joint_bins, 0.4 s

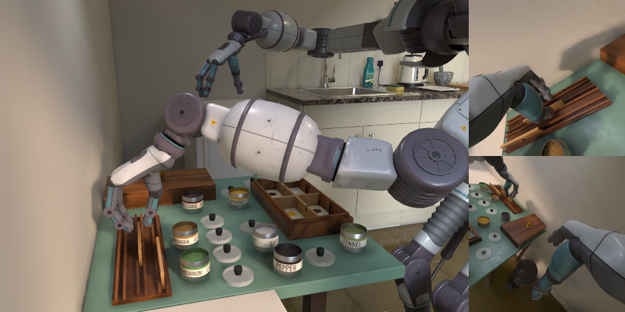R joints 83 81 -49 115 80 -62 14, 659 -417 1053, 1 0 -100, 94 34 1, 119, tips 21 -14 152, 30 130 154, 6 130 155. L joints 80 16 -43 69 23 -72 34, 960 85 843, 1 -1 -100, -100 -1 -1, 17, tips 21 -39 153, 33 -76 154, 9 -76 155. Torso joints 443. Base. Camera 940 857 1196, -23 -93 -28, -97 25 -1

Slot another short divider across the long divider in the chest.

128 128 128 128 128 128 128 255 128 128 128 128 128 128 128 128 128 125 127 128 125 127 134 126 8 128 122 128 128 134 128 128 134 128 128 128 128 128
